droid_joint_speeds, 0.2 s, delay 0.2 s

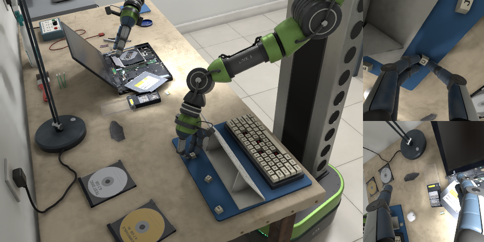R joints 39 -5 99 64 -83 68, 508 -365 222, 56 7 -83, -39 -86 -33, 126, tips 0 -75 146, 12 74 147, -12 74 147. L joints -30 11 57 -41 -46 -110, 506 34 26, 0 0 -100, 96 29 0, 14, tips 0 16 146, 12 -15 147, -12 -15 147. Torso joints 773. Base. Camera 943 698 824, -41 -65 -64, -81 58 -7

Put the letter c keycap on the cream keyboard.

[0.00, 0.00, 0.00, 0.00, 0.00, 0.00, 0.00, 0.000, 0.000, 0.000, 0.000, 0.000, 0.000, 0.000, 0.000, 0.000, 0.00, 0.00, 0.00, 0.00, 0.00, 0.00, 0.97, 0.000, 0.018, 0.000, 0.000, -0.015, 0.001, 0.000, 0.012, -0.001, 0.000, 0.000, 0.000, 0.00]
